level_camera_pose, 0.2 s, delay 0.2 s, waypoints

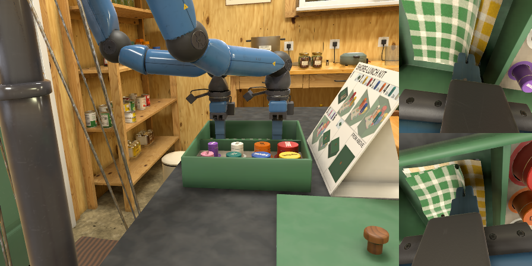R 221 302 973, 0 100 0, -20 0 -98, 2. L 52 302 1009, 0 100 1, -19 1 -98, 2. Base. Camera 357, -1 27 96, 100 5 0
R555575493500600500480500402002 L513576502500600501481501402002 B500500500

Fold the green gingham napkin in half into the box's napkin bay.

R554579489500600500480500402003 L512579499500600500481500402003
